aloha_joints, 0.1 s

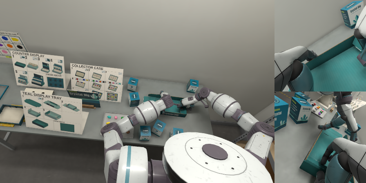R joints 71 48 -84 78 110 -58 -71, 659 -252 33, -5 -5 -100, 4 100 -5, 10, tips 25 37 131, 27 79 131, 8 56 79. L joints 47 16 -59 92 9 -78 59, 694 -66 40, 2 -1 -100, -100 -1 -2, 119, tips 20 45 129, 32 -153 142, 6 -152 150. Torso joints 558. Base. Camera -90 224 1269, 58 -4 -81, 6 -99 9
[0.828, 0.277, -1.023, 1.602, 0.148, -1.364, 1.024, 1.00, 0.020, 0.045, 0.129, 0.032, -0.153, 0.142, 0.006, -0.152, 0.150, 1.239, 0.846, -1.473, 1.369, 1.912, -1.007, -1.231, 0.08, 0.025, 0.037, 0.131, 0.027, 0.079, 0.131, 0.008, 0.056, 0.079, 0.558, 0.000, 0.000, 0.000]

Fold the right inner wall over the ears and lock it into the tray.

[0.823, 0.273, -1.031, 1.589, 0.128, -1.351, 1.033, 1.00, 0.022, 0.041, 0.134, 0.032, -0.148, 0.145, 0.006, -0.152, 0.150, 1.175, 0.852, -1.394, 1.314, 2.044, -1.029, -1.372, 0.00, 0.026, 0.054, 0.126, 0.029, 0.064, 0.127, 0.008, 0.056, 0.079, 0.557, 0.000, 0.000, 0.000]
